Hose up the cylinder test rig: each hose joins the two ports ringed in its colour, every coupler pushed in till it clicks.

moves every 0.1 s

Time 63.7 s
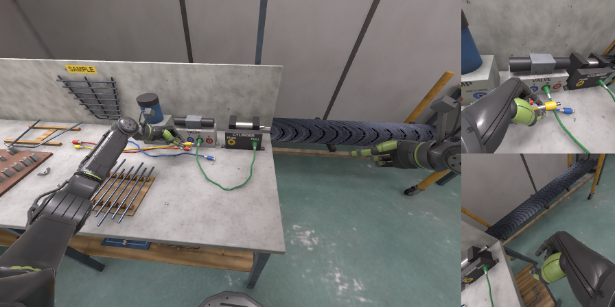C543 R595584347435561545573534559014t515526624i515567626m507543574r490540566l479539559e634562240 L451611395570571492496492400001t515465625i516443626m506456565r490459558l479460552e405589300

L542474497495488494500t502491497i502510496r500498499
L546485496495486495500t502489497i502511496m500499498l500499499
L551493495495486496500t502487496i502512496
L554497494496487497500t502486495i502513495r499499499
L554498494496487497500i502514495
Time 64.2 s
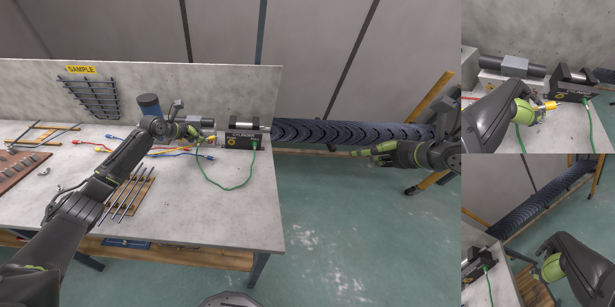C544 R595584347435561545573534559014t515526624i515567626m507543574r490540566l479539559e634562240 L478605393576565504519483403000t515465624i516444626m506455563r490457557l478458551e409591302

L554499494496487497500t502489496i502512495
L553498495496488497500t501493498i501508497
L553498494496488497500t501494499i501507498m500500501r500500501
L549499491495486497500r500501501l501500501
L542501488494484497500m500501502r500501502l501501501
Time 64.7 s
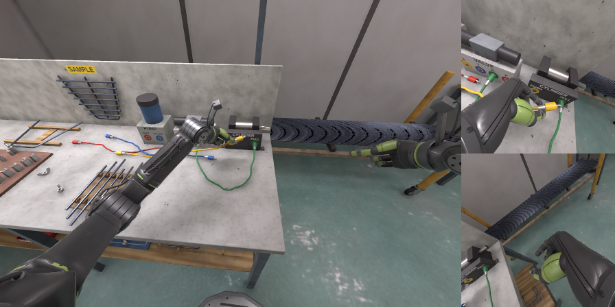C544 R595584347435561545573534559014t515526624i515567626m507543574r490540566l479539559e633562240 L505605390577562516540473413001t514465625i516443626m506455564r490458557l478458552e428596306

L525501486494483497500t502493498
L511502484494482498500e517506499
L499502482494482498500m500500501l500500501
L492503481493483498500t503492498i502509497
L487504481493483498500t503491497i502511496m500500499r500500499l500499500
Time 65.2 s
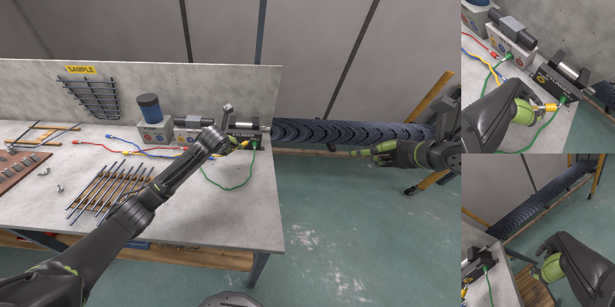C543 R595584347435561545573534559014t515526624i515567626m507543574r490540566l479539559e633562240 L508607382571562533564462434001t514465625i516443626m507456566r490458558l478459553e436601305

L483503482493483499500t503490497i502512496m500499498r500499498l500499499
L482504483493483499500t504488496i502513495l500499498
L482504486493483499500t504487496i502513495m500499498
L484506489492482498500t504486496i502514495e504501500
L486506494492482498500r500500499e501494506
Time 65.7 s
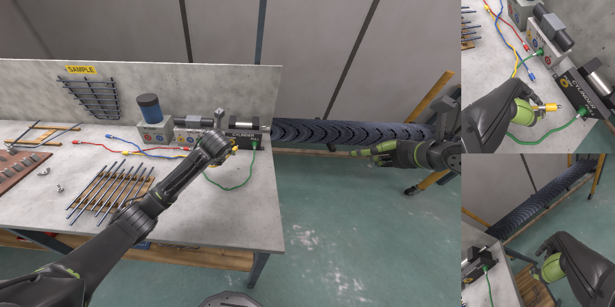C543 R595584347435560545573534559014t515526624i515567626m507543574r490540566l479539559e633562240 L499610375560565546580452463001t515465624i517444626m507455563r490457557l478458551e438604303

L486511504493483500500e503492507
L486516515493485500500t503491497i501510496
L492519529494488500500t503494499i500507498
L499520538495490501500t503494498m500501502r500500501l501501501
L502516535496493501500t502492498i501507498r500500502
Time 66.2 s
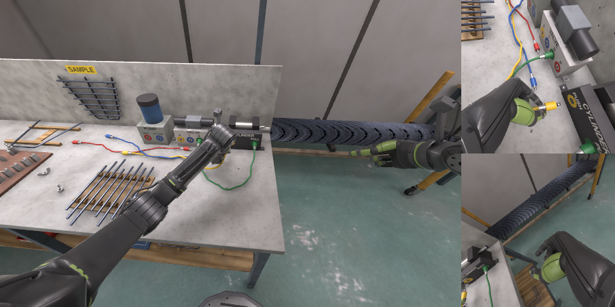C544 R595584347435561545573534559014t515526624i515567626m507543574r490540566l479539559e633562240 L496620389548571551586450489001t516466625i516443626m507455564r490457557l478459551e445599307

L502510525498496500500t500490497i502510497r500500501
L500504513499498500500t500489497i502511496m500500499
Lt500487496i502512495r500500499l500499499
Lt501489497i502511496
Lt501492498i501507498
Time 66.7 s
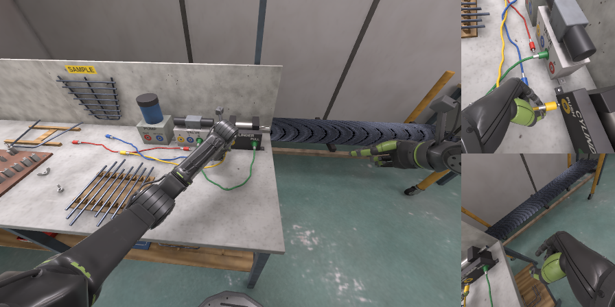C543 R595584347435561545573534559014t515526624i515567626m507543574r490540566l479539559e633562240 L496622394546572551586450492001t515465625i516444626m507455563r490457557l478458551e450595310

Lm500500501r500500501l500500501
Lm500500502
Ll501501502
hold
L500499499
L503497501
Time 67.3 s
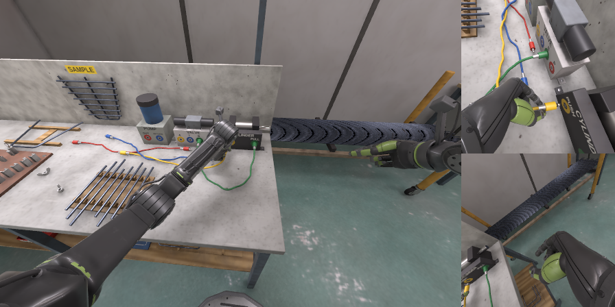C544 R595584347435560545573534559014t515526624i515567626m507543574r490540566l479539559e633562240 L496622394546572551586450492001t515465625i516443626m507455565r490457558l479459553e450595310

L505496502
L504496501
hold
L499499499
hold
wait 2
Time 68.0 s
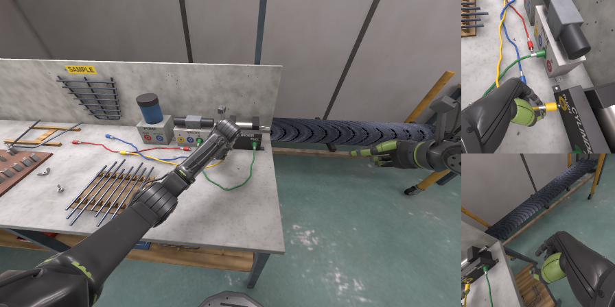C544 R595584347435561545573534559014t515526624i515567626m507543574r490540566l479539559e633562240 L498622395546572551586450492001t515465625i516443626m507455565r490457558l479459553e452594310

L497499501
L496499503
L496499504
L498499504
L499498503
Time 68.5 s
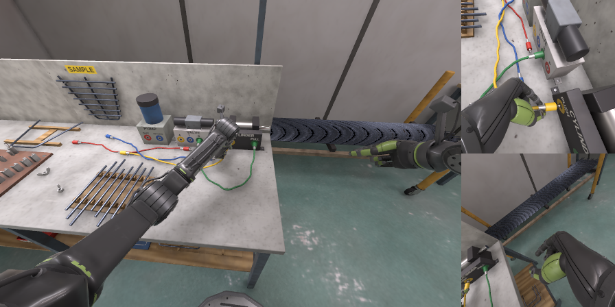C544 R595584347435561545573534559014t515526624i515567626m507543574r490540566l479539559e633562240 L497622397546572551586450493001t515465625i516443626m507455565r490457558l479459553e452593311

L499498502
hold
hold
hold
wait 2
L502499500
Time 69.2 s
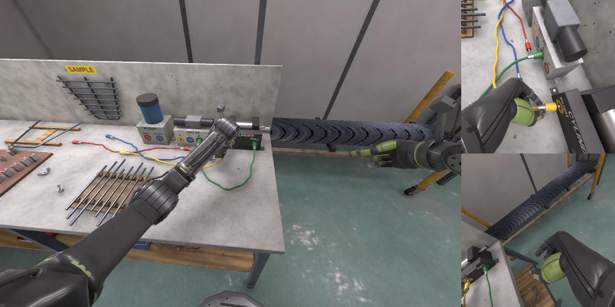C543 R595584347435561545573534559014t515526624i515567626m507543574r490540566l479539559e633562240 L497622397546572551586450492001t514465625i516443626m507455565r490457558l479459553e452593311

L505500500
L506500500t501492498i501509497r500501500
L506500500t502491497i502511496
L504499502t502489497i502512496m500500499r500500499l500499499
L502499503t502488496i502513495m500500498
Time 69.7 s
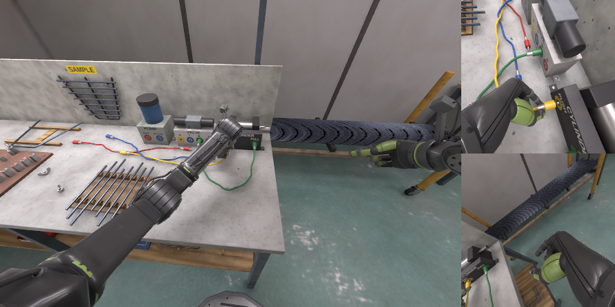C543 R595584347435560545573534559014t515526624i515567626m507543574r490540566l479539559e633562240 L500622398546573551586450493000t514464624i516443626m507455565r490458558l479459553e455592312

L501498504500499500500t502487496i503515495r500499498l500499498
L502497504i503516494
Lt503487496m500500499
hold
hold
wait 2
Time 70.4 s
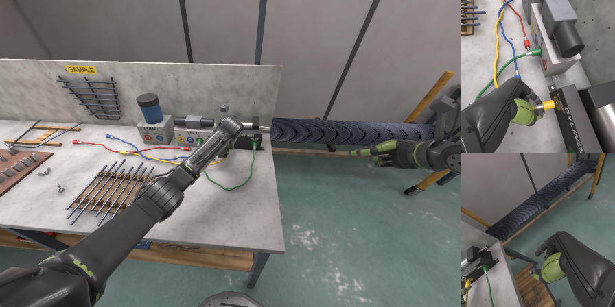C543 R595584347435560545573534559014t515526624i515567626m507543574r490540566l479539559e633562240 L500622399545573551587450494000t513463624i516442626m507455563r490457556l478458551e456591312

Lt504481493i504523491
Lt505476490i505528487
L501497502500499500500
L502497503500498500500t505476490
L504496506499496499500e509485507
L505495509498494499500e514478509
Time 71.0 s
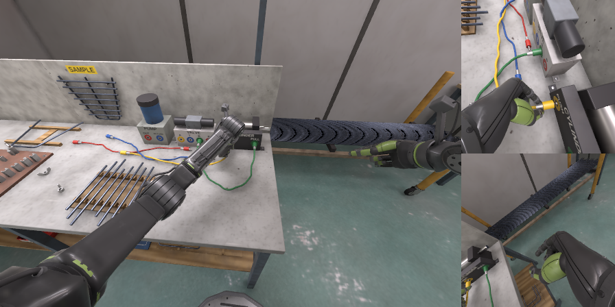C543 R595584348435560545573534559014t515526624i515567626m507543574r490540566l479539559e634562241 L500622399544574551587450498000t512461623i516442626m507455563r490457556l478458551e458588314

L506494511498496500500e515477508
L507494512500498500500e514479506
L506493513e512482505
L506492515e511482504
L506493515e508485503
